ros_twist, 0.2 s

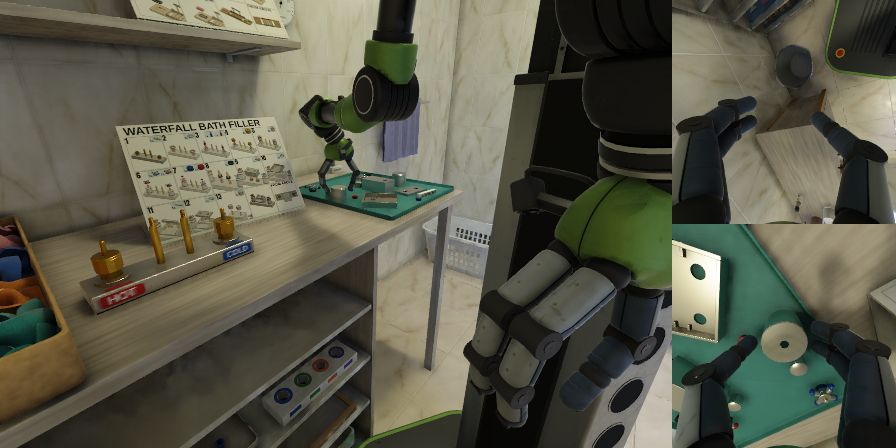R 84 -615 51, 3 0 -100, 100 -8 3, 59, tips 0 -39 146, 12 37 147, -12 37 146. L 209 219 133, 38 0 -93, -93 0 -38, 60, tips 0 39 145, 12 -38 146, -12 -38 146. Base. Camera 382 331 314, -27 -89 -36, -95 30 -2

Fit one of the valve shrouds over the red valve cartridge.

right_twist: {linear: {x: 0.002, y: 0.000, z: -0.013}, angular: {x: 0.00, y: 0.00, z: 0.00}}
right_gripper: {position: 0.059}
right_thumb: {thumb_x: 0.000, thumb_y: 0.000, thumb_z: 0.000}
right_index: {index_x: 0.000, index_y: 0.000, index_z: 0.000}
right_middle: {middle_x: 0.000, middle_y: 0.000, middle_z: 0.000}
left_twist: {linear: {x: 0.000, y: 0.000, z: 0.000}, angular: {x: 0.00, y: 0.00, z: 0.00}}
left_gripper: {position: 0.060}
left_thumb: {thumb_x: 0.000, thumb_y: 0.000, thumb_z: 0.000}
left_index: {index_x: 0.000, index_y: 0.000, index_z: 0.000}
left_middle: {middle_x: 0.000, middle_y: 0.000, middle_z: 0.000}
cmd_vel: {linear: {x: 0.000, y: 0.000}, angular: {z: 0.00}}
